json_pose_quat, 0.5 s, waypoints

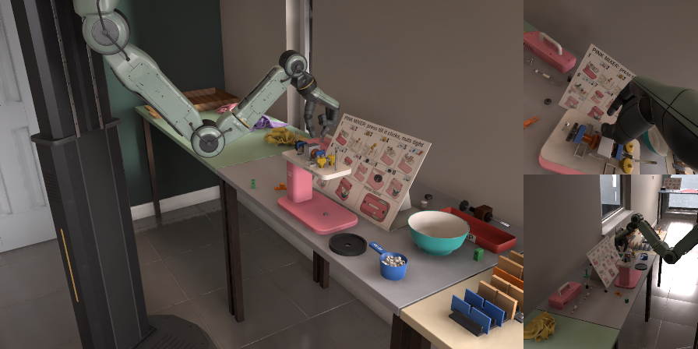R 497 454 1069, -6 -5 -100, 58 81 -7, 9, tips 20 36 147, 21 75 149, 8 52 88, -13 49 79. Base. Camera 1115 -917 1549, -48 79 -39, 86 51 -3
{"arm": {"position": [0.497, 0.454, 1.069], "rotation": [0.021, -0.304, -0.952, 0.031], "gripper": 0.009, "thumb": [0.020, 0.036, 0.147], "index": [0.021, 0.075, 0.149], "middle": [0.008, 0.052, 0.088], "ring": [-0.013, 0.049, 0.079]}, "base": [0.000, 0.000, 0.000]}

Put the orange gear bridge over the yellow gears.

{"arm": {"position": [0.410, 0.526, 1.006], "rotation": [-0.005, -0.358, -0.933, 0.042], "gripper": 0.017, "thumb": [0.020, 0.030, 0.148], "index": [0.020, 0.081, 0.150], "middle": [0.008, 0.052, 0.090], "ring": [-0.013, 0.048, 0.080]}}
